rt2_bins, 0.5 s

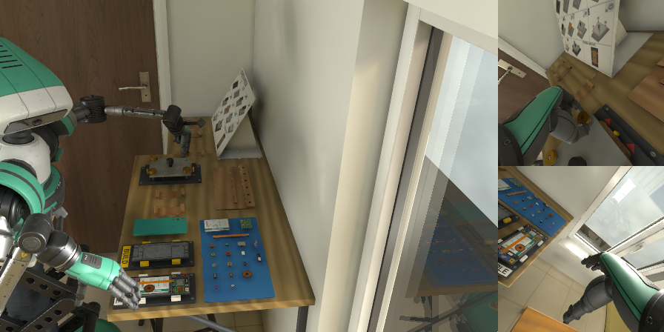R 322 -435 1029, 0 0 -100, 100 0 0, 96, tips 15 -12 123, 21 106 124, 4 106 125, -13 107 122, -28 104 102. L 496 445 922, 0 0 -100, -26 -97 0, 12, tips 14 -28 124, 15 -64 125, 6 -45 63, -10 -43 56, -22 -42 51. Base. Camera 507 -1190 1761, 13 87 -48, 99 -13 3

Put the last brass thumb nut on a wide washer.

0 128 128 128 128 128 128 0 128 128 128 128 128 128 128 128 128 128 128 128 128 128 128 128 128 126 128 128 128 255 128 128 128 128 128 128 128 128 128 128 128 128 128 128 128 128 128 128
